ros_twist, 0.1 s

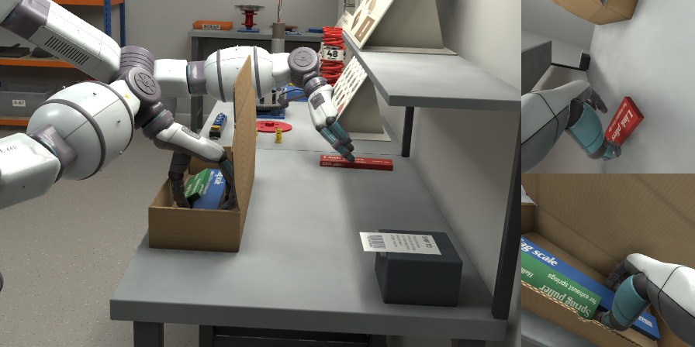R 660 -49 767, 10 -1 -100, 100 -1 10, 62, tips 21 17 153, 30 99 155, 6 99 154. L 966 361 780, 64 -4 -77, 6 100 0, 49, tips 21 -10 153, 21 -105 155, 9 -54 93. Base. Camera 814 -1326 1221, -4 96 -29, 100 5 4

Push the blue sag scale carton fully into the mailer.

right_twist: {linear: {x: 0.000, y: 0.000, z: 0.000}, angular: {x: 0.00, y: 0.00, z: 0.00}}
right_gripper: {position: 0.060}
right_thumb: {thumb_x: -0.002, thumb_y: 0.011, thumb_z: -0.001}
right_index: {index_x: 0.000, index_y: -0.014, index_z: 0.000}
right_middle: {middle_x: 0.000, middle_y: 0.000, middle_z: 0.000}
left_twist: {linear: {x: 0.000, y: 0.000, z: 0.000}, angular: {x: 0.00, y: 0.00, z: 0.00}}
left_gripper: {position: 0.049}
left_thumb: {thumb_x: 0.000, thumb_y: 0.000, thumb_z: 0.000}
left_index: {index_x: 0.000, index_y: 0.000, index_z: 0.000}
left_middle: {middle_x: 0.000, middle_y: 0.000, middle_z: 0.000}
cmd_vel: {linear: {x: 0.000, y: 0.000}, angular: {z: 0.00}}
